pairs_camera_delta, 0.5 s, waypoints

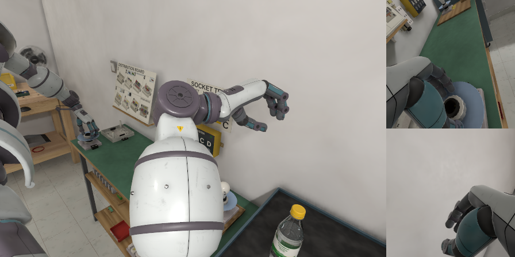R 186 -24 535, 69 50 53, 65 -74 -15, 25, tips 21 35 153, 30 80 155, 6 81 155. L -690 36 1413, -3 89 45, -94 -18 29, 61, tips 22 -17 153, 34 -98 154, 9 -99 155. Base. Camera 772, 4 -89 -45

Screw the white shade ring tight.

R: position x=+1 y=+1 z=+0 rotation rx=-0.1 ry=+0.1 rz=+0.1 grip=+1 thumb thumb_x=+0 thumb_y=-1 thumb_z=+1 index index_x=+0 index_y=+0 index_z=+0 middle middle_x=+0 middle_y=+0 middle_z=+0 | L: position x=+1 y=-1 z=+0 rotation rx=+2.6 ry=-45.8 rz=-23.0 grip=-1 thumb thumb_x=+0 thumb_y=+1 thumb_z=+0 index index_x=+0 index_y=+0 index_z=+0 middle middle_x=+0 middle_y=+0 middle_z=+0 | base forward=+0 left=+0 turn_left=+0.0
